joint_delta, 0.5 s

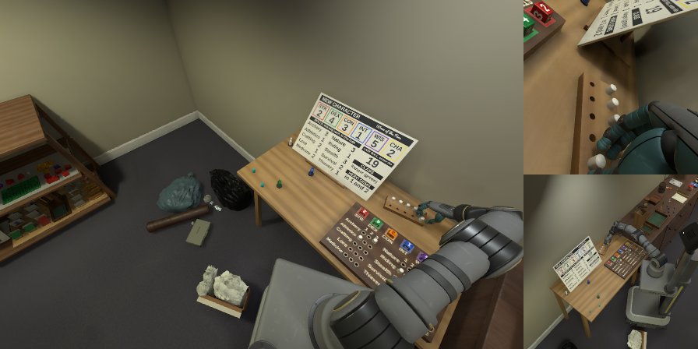R joints 41 69 -9 51 -129 -66 71, 511 -308 786, 0 0 -100, 76 65 0, 20, tips 12 23 105, 20 55 106, 6 56 106. Torso joints 519. Base. Camera 11 181 1483, 58 19 -80, 31 -95 0

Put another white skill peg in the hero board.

R500505501498501502497485t500509500i500493500m500494500 B500500500
